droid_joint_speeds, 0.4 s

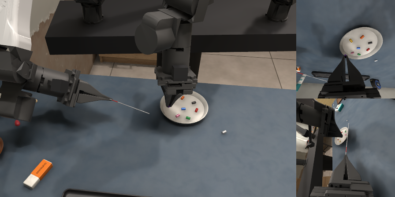R joints -14 49 88 78 37 104, 444 -228 71, -15 86 -49, 63 -30 -72, 0. L joints 47 57 51 56 104 51, 431 -86 42, 37 -3 -93, -9 99 -6, 5. Camera 913 -154 525, -72 3 -70, 3 100 1

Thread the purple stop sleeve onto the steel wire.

[0.00, 0.00, 0.00, 0.00, 0.00, 0.00, 1.00, -0.09, -0.34, 0.87, -1.03, 0.27, 0.84, 1.00]
